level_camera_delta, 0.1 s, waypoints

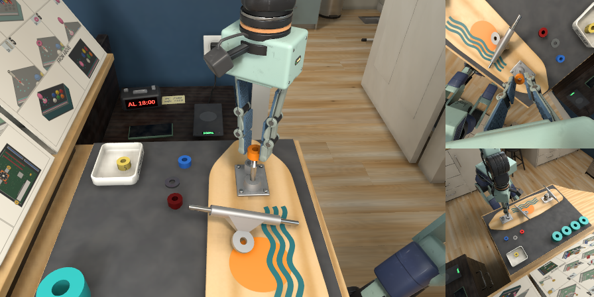R 53 345 427, 0 100 0, -86 0 51, 23. Base. Camera 466, 0 64 77, 100 0 0

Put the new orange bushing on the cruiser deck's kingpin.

R500510500500501500496 B500500500
